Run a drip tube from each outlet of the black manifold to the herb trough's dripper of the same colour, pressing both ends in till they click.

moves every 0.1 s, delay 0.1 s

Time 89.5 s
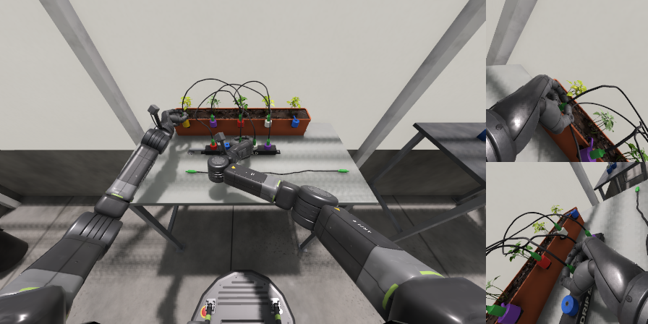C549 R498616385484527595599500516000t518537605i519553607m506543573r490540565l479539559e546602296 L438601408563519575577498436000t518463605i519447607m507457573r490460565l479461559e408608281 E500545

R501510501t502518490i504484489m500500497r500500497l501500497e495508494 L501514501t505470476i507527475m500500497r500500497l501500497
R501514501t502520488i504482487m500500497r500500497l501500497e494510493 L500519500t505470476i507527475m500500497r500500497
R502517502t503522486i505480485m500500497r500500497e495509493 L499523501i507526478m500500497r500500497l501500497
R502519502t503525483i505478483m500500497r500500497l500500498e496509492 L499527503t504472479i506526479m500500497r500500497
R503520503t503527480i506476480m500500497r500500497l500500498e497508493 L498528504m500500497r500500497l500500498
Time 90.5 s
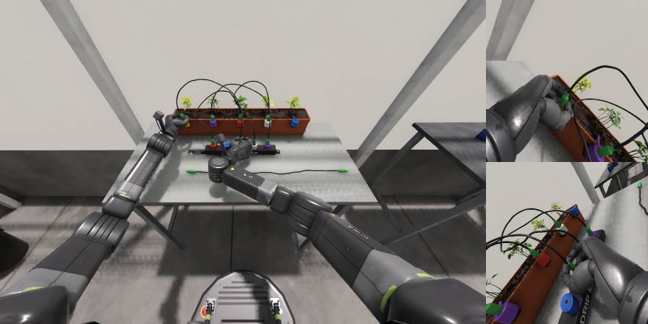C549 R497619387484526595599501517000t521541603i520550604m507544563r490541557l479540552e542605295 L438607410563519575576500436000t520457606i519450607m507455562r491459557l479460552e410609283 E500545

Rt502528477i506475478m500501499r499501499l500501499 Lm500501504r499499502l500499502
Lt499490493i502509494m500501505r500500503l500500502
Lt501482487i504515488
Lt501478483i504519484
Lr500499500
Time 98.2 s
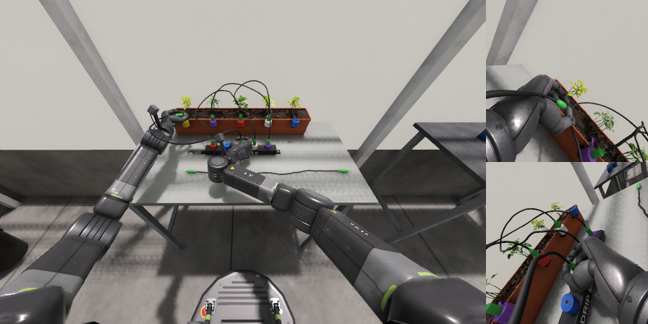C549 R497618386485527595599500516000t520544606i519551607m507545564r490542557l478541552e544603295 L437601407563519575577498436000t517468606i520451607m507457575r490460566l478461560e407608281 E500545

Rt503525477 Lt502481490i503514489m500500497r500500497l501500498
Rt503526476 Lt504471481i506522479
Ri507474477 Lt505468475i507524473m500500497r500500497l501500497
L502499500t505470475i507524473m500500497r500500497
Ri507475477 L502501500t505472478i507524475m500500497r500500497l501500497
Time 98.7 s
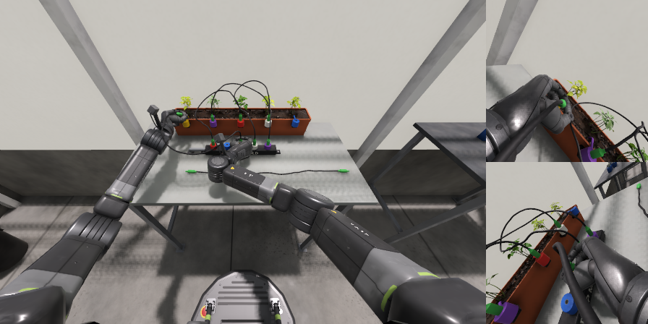C549 R497618386485527595599500516000t520544606i519551607m507545564r490542557l478541552e544603295 L437601407563519575577498436000t518461606i520452607m507456570r490460562l479461556e407608281 E500545

Rt503525477 L502506500t504475481i506522479m500500497r500500497
L501510500t503479485i505519483m500500497r500500497l500500498
Rt503526476i507474477 L501513501t503482488i504516486m500500497l500500498
L501513501t503483489i504515487m500500497r500499497l500500498
Ri507475477 L501512500m500500497l500499498
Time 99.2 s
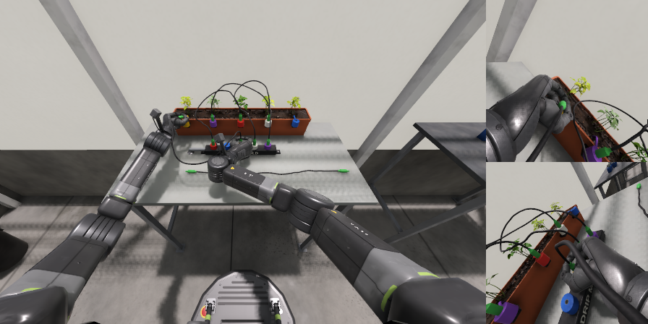C549 R497618386485527595599500516000t520544606i519551607m507545564r490542557l478541552e544603295 L438606408563519575577498436000t518461606i520452607m507456566r491460558l479461553e410609280 E500545

Rt503525477 L501510500m500500497
L501508501t503480487i504517485m500499498r499499499l500499499
Rt503526476 L502505501t504477483i505520481r499498499l500499499
Ri507474477 Lt504474480i506522478
Rt504528471i508471471m500500499r500501499 Lt505471476i507524474l500499500
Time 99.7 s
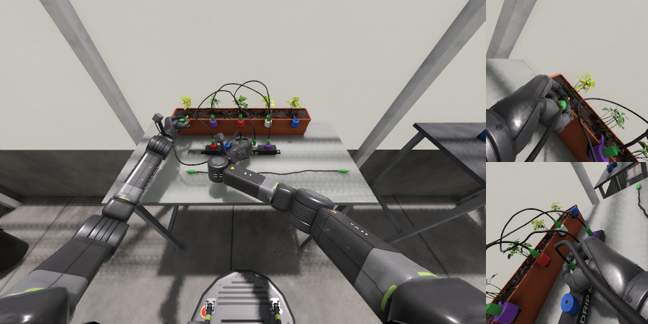C549 R497618386485527595599500516000t520544606i519551607m507545564r490542557l478541552e544603295 L437609409563518575577499436000t518461606i520452607m507455562r490458556l478459551e411610281 E500545

Lt506469473i508526471r500499500l500499500
Rl500501499 Lt506468471i508527469
Rt504528472
hold
Li508528468
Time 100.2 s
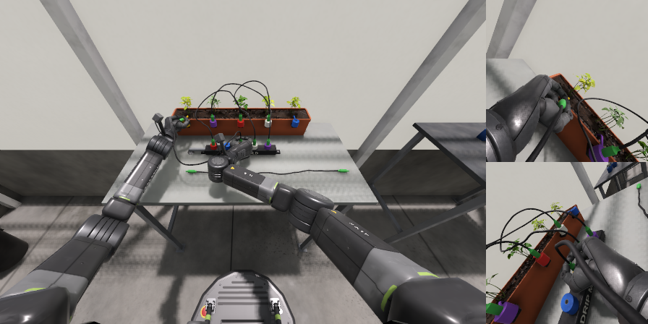C549 R497618386485527595599500516000t521544606i519551607m507545563r490543556l478542551e544603295 L437609409563518575577498436000t518459606i520451608m507454562r490457556l478458551e411610281 E500545

hold
hold
hold
hold
hold
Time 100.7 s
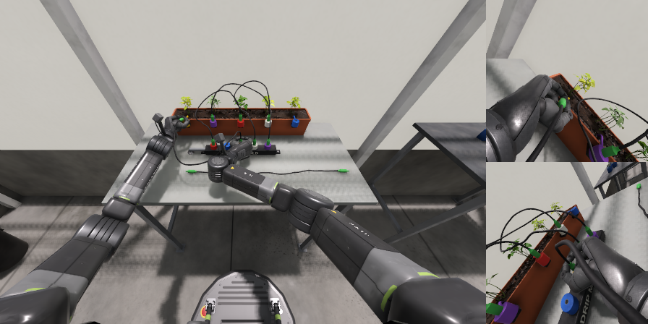C549 R497618386485527595599500516000t521544606i519551607m507545563r490543556l478542551e544603295 L437609409563518575577498436000t518459606i520450607m507454562r490457556l478458551e411610281 E500545

hold
hold
hold
hold
hold
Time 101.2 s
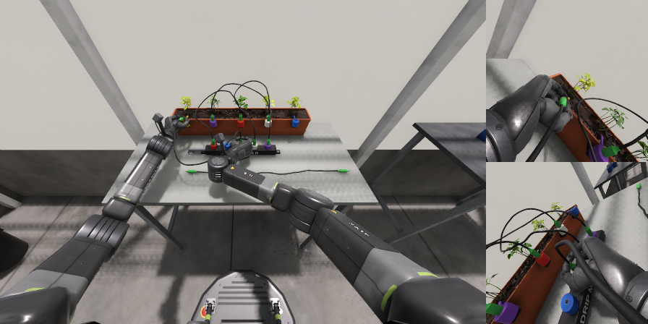C549 R497618386485527595599500516000t521544606i519551607m507545563r490543556l478542551e544603295 L437609409563518575577498436000t518459606i520450607m507454562r490457556l478458551e411610281 E500545

hold
hold
hold
hold
hold
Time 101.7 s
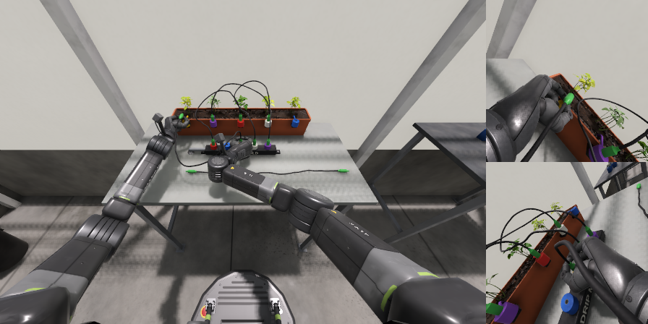C549 R497618386485527595599500516000t521544606i519551607m507545563r490543556l478542551e544603295 L437609409563518575577498436000t518459606i520450607m507454562r490457556l478458551e411610281 E500545

L499498498
L497493495499499501500
L494488490e487498494
L492485486500498501500e485499491
L489487481500497501500
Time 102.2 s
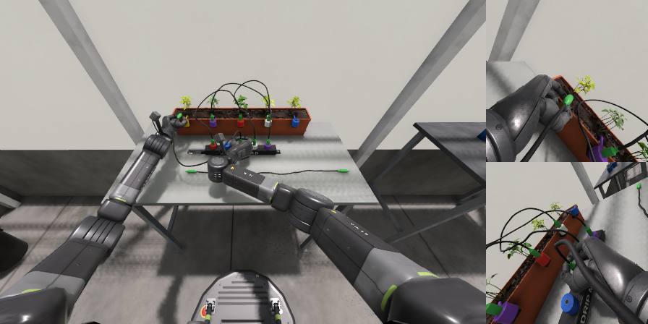C549 R497618386485527595599500516000t521544606i519551607m507545563r490543556l478542551e544603295 L435606405562520576578498437000t517458606i519449607m507455562r490457556l478458551e407610278 E500545

Rt502524478i506475479 L487490479499496501500
Rl500499501 L483492475499496501500
Rt502524479m500500501 L482495474499495501500
Rt502523480i506477481r500499501 L481498473499495501500
L481500473499495501500
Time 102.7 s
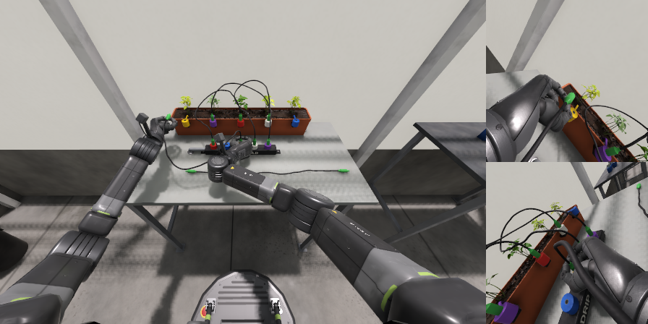C549 R497618386485527595599500516000t520544606i519551607m507545564r490543557l478541552e544603295 L427603395556522580582499443000t517458606i519449607m507455562r490457556l478458551e401613269 E500545

L479502473499494501500e487504475
Rt502524478i506476479 L479504474499494501500
Rt502525477i506476478l501500500 L479506476499494501500
Rt503525477 L479509476499494501500
Ri507475478 L480511477499494501500
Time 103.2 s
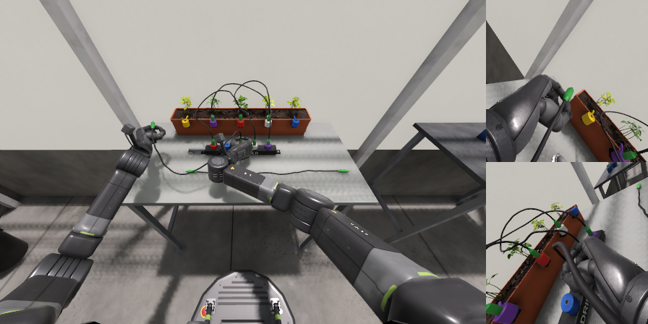C549 R497619386485527595599500516000t521543606i519551607m507545564r490542557l478541552e544603295 L416606383547525585587499451000t517458606i519449607m507455562r490457556l478458551e396615257 E500545

L481513478499494501500
L481516480499494501500
Ri506475478 L483518481499494501500e500506480
L486519484499495501500e501506483
L489517487499496501500
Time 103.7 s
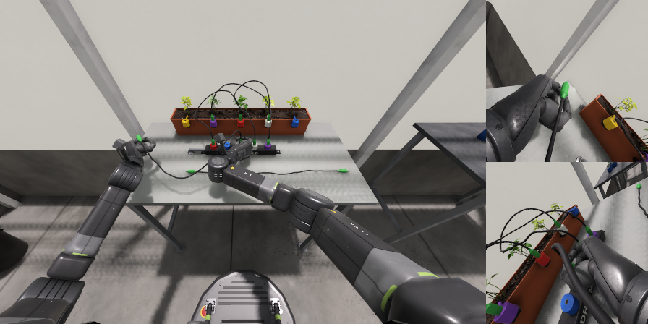C549 R497619386484527595599500516000t521543606i519551607m507545564r490542557l479541552e544603295 L406615374539527588592500460000t517458606i519449607m507455562r490457556l478458551e395618247 E500545

L493515491499497501500
L496511493
L498506496
hold
hold
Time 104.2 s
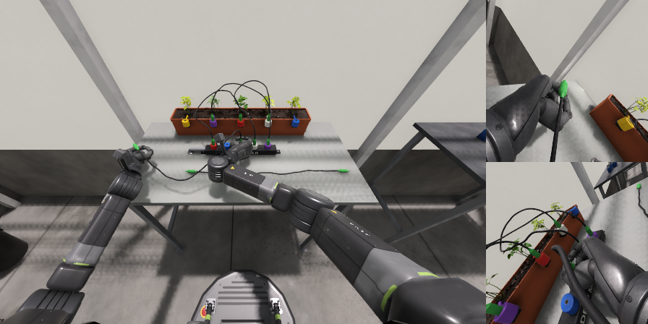C549 R497618386484527595599500516000t521543606i519551607m507545564r490542557l479541552e544603295 L404620372536528589593500462000t517458606i519449607m507455562r490457556l478458551e397620243 E500545

hold
hold
hold
hold
hold
hold
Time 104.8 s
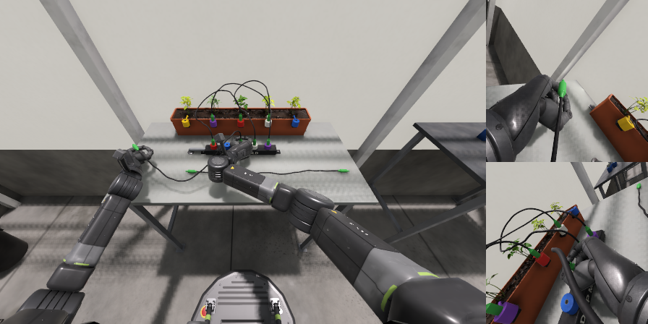C549 R497618386485527595599500516000t521543606i519551607m507545564r490542557l479541552e544603295 L404620372536528589593500462000t517458606i519449607m507455562r490457556l478458551e397620243 E500545

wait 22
L500500498497501502500
Rt501520484i505481484m500500501r499500501l500500501 L500501497493502504500
R501498499t498502495i501499495m500499505r500498503 L499502497489503506500
Rt496483501i497518501m500497506r500498506l500499504 L499503496486503507500
Rt496477501i497523501m499499507r500499504 L498504494483504508500
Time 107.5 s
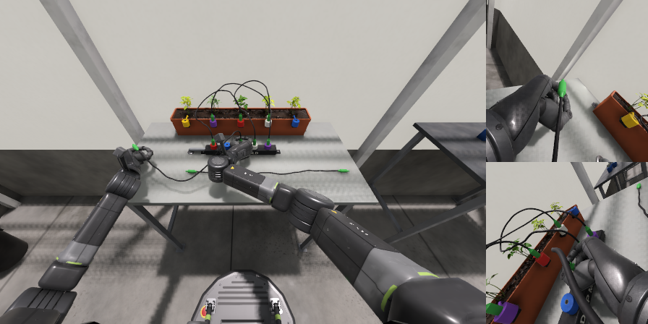C549 R497618386485527595599500516000t520540605i519555605m507543567r490540561l478541554e544603295 L403622371537541584591501459000t517458606i519449607m507455562r490457556l478458551e390615245 E500545

R501498498t496478501m499501507r500500503 L497505493482505509500
R502495494499499498500t499489500m499502506r500500502l500500502e507498502 L496505493481506510500
R505492488498498497500i500504500m500501505r500500502 L496506493481507510500
R509483479495495494500i500502500m500500502r500500502l500500502 L496505493482508511500
R511475472492492492500i499500500m500500499r500500502 L495505491482508511500
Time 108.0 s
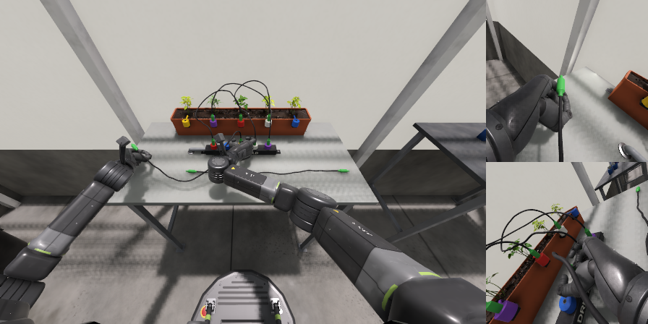C549 R498617383484529594598498518025t517519606i517575607m506544576r490540564l478540557e550604295 L402626367535567566587502451000t517458606i519449607m507455562r490457556l478458551e380602249 E500545

R515465471490490489500i500499500 L494505489483508511500
R517461474489489487500l501500501 L493505488484509511500e488477507
R520460478489489486500 L491505487485511511500
R523462481489489486500 L490503486486513511500
R529468484488489486500l500499501 L490501485488515511500
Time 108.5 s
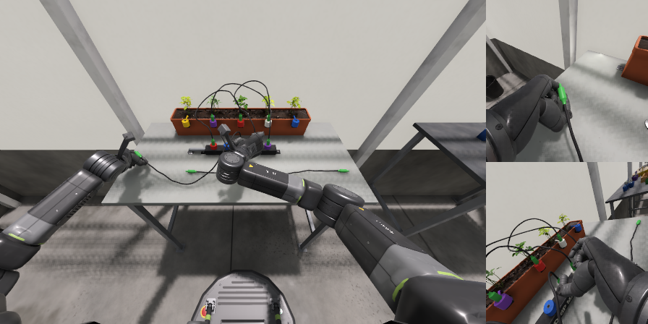C549 R505602371476549584592484535025t517519606i517574607m506544574r490540566l479540559e567599298 L397630361529587540578502438000t517458606i519449607m507455562r490457556l478458551e374592252 E500545

R536473487488488487500e543479503 L492498486490516511500
R543480489488488487500e548479498 L493495489493517511500t506474475i508528472r500499499l500500499
R548483490488489487500e552478493 L495494490495518511500t505476478i507527475
R552488491488489486500e553479487 L495492492496519511500t502489491i503513491m500500501r500500501l501500501
R554491491488489486500e554478482 L496490493497519510500t502488491m500501503r500501502l501501502
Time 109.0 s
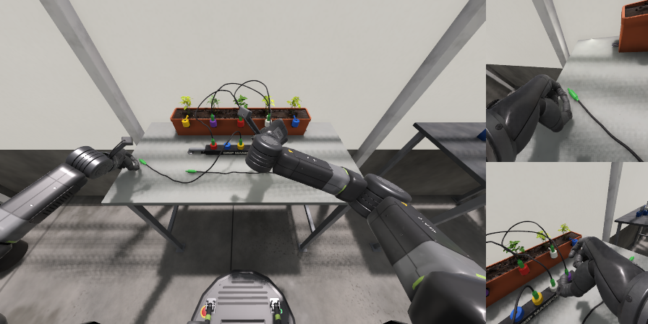C549 R524592364475570567579474556025t517519606i517574607m506544574r490540566l479539560e590589296 L393629355521596521558505418000t517458606i519449608m507455562r490456555l478458550e370583250 E500545

R557495493488489487500e555478476 L497489494498519510500t502486490i503514490m500501504r500502503l501501503
R560496493488489487500e554475471 L497488495499519510500t504477481i505521481
R561499494488489487500 L499487497500519510500t505475478i506523478m500499499r500500499l500500499
R561500494489489486500 L499488498500520510500t504479482i505519482m500500497r500499497
R559504494488489487500 L500488499499519510500t503483486i504516486m500500497l500499498
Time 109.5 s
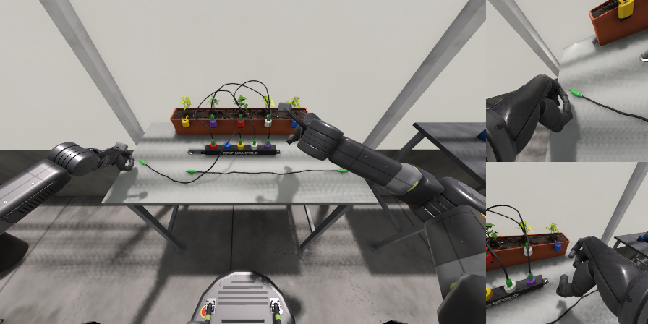C549 R551591360482586548560471574025t517519606i517574607m506544574r490540566l479539560e615579282 L391625353509599513528510405000t517459606i520450607m507455565r490458558l478459552e367577248 E500545

R557506494488489487500 L501489500499519509500t503486489i504513489m500500497r500499498l500499498
R556509495488488487500 L502489501499519509500t502489490i503511491m500499497r499499498l500499498
R554512495488488486500e524480468 L502490502500520510500t502492492i503508493r499499498l500499498
R550517494488489486500 L503490503500520510500t501497496i502503497m500499497r500499498l500499498
R547520494488489486500 L503490504500520510500t500501499i501498500r500499498
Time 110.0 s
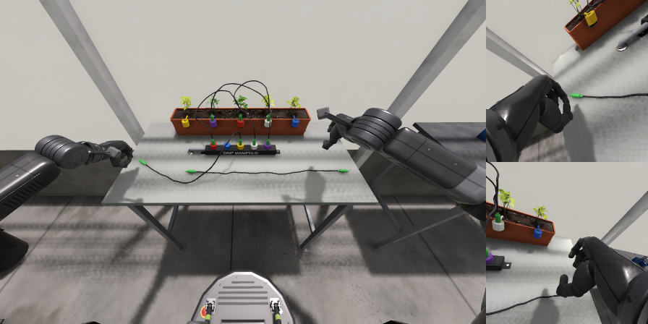C549 R578596357495596527539476589025t517519606i517574607m506544574r490540566l479539560e628570266 L390620354497599511494511401000t518460605i520451606m507455560r490456554l478457549e366575249 E500545

R541526494488489486500 L503491505499519510500t500503500i500496501m500500501r500500501l500500501
R538530494488489486500 L504491506499519510500i499497502m500501505r500501503l501502503
R533536494488489486500 L505491506499520510500t500496498i500504498m500502507r500502505l501502505
R529538495489489487500 L504492506499519510500t503481488i504517487r500501504
R523539496490490488500 L504493506499517509500t500503502i499497502m499501511r500502510l501502508
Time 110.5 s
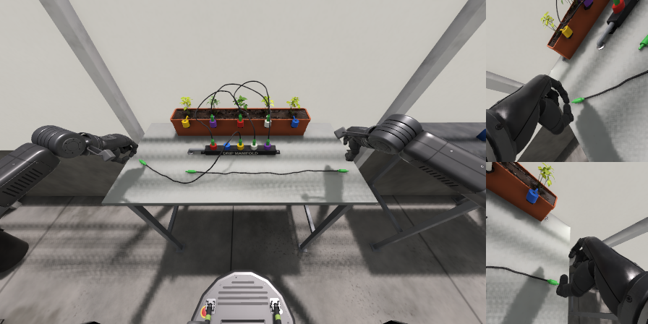C549 R598613354516598507515490598025t517519606i517574607m506544574r490540566l479539560e630569260 L392616357484598513459505409000t517460603i520450605m507456565r490458558l478459553e368575254 E500545

R517537497491491490500 L504494505499515508500t500502503i499496503l501502507
R509530498493493492500 L503494504500512506500
R504524498495495494500 L502496503500508504500t500500501
R501512499 L501497501500504502500t500498500
Lt500497500
